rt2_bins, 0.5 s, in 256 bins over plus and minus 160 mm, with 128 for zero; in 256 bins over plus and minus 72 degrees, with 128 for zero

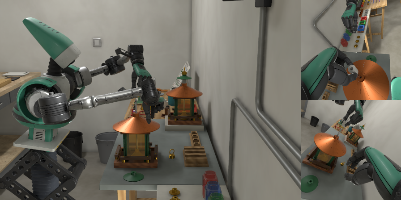R 506 -263 284, -2 34 -94, 11 94 33, 19, tips 15 30 125, 23 64 126, 6 64 125, -10 40 66, -21 40 60. L 434 -13 334, -20 -16 -97, -57 82 -1, 8, tips 15 -31 124, 16 -63 126, 7 -45 63, -10 -43 56, -22 -41 51. Base. Camera 573 -1692 700, -4 97 -23, 100 4 -1

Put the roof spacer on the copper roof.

0 128 128 128 128 128 128 204 128 128 128 128 128 128 128 128 128 128 128 128 128 128 128 127 128 116 128 128 128 255 128 128 128 128 128 128 128 128 128 128 128 128 128 128 128 128 128 128
